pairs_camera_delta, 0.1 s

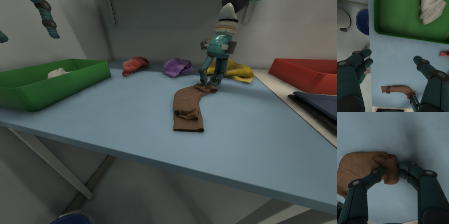R 147 -106 412, -14 86 50, 83 -17 53, 27, tips 0 -23 145, 12 21 147, -12 21 147. L -300 -171 238, -1 81 59, 17 -58 80, 90, tips 0 54 145, 12 -53 147, -12 -53 147. Base. Head -20 35. Camera 175, 0 -81 -58

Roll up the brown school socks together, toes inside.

R: position x=+0 y=+4 z=+2 rotation rx=+0.1 ry=+0.1 rz=+0.0 grip=-1 thumb thumb_x=+0 thumb_y=+1 thumb_z=+0 index index_x=+0 index_y=+0 index_z=+0 middle middle_x=+0 middle_y=+0 middle_z=+0 | L: position x=+0 y=+0 z=+0 grip=+1 thumb thumb_x=+0 thumb_y=+0 thumb_z=+0 index index_x=+0 index_y=+0 index_z=+0 middle middle_x=+0 middle_y=+0 middle_z=+0 | base forward=+0 left=+0 turn_left=+0.0
